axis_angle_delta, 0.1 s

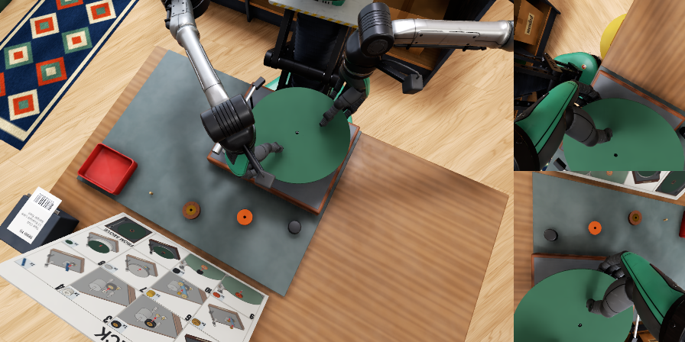R 549 63 983, -54 40 -74, 59 -44 -67, 49, tips 15 15 124, 22 78 125, 4 80 125, -13 79 122, -28 82 109. L 409 159 981, 60 -32 -74, 64 -35 68, 50, tips 15 -14 124, 21 -79 125, 4 -80 125, -12 -80 122, -28 -82 110. Base. Camera 745 163 1588, -25 -18 -95, -40 92 -6

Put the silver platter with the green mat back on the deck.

right position: -0.1 0.0 -0.2; rotation: -0.68 -0.73 0.03 0.2; gripper: 4.8; thumb: 0.0 0.0 0.0; index: 0.0 -0.2 0.0; middle: 0.0 0.0 0.0; ring: 0.0 -0.2 0.0; little: 0.0 0.0 0.0
left position: -0.1 0.1 -0.3; rotation: -0.40 0.92 0.01 0.5; gripper: 4.9; thumb: 0.0 0.0 0.0; index: 0.0 0.1 0.0; middle: 0.0 0.0 0.0; ring: 0.0 0.3 0.0; little: 0.0 0.0 0.0
base: 0.0 0.0 0.0
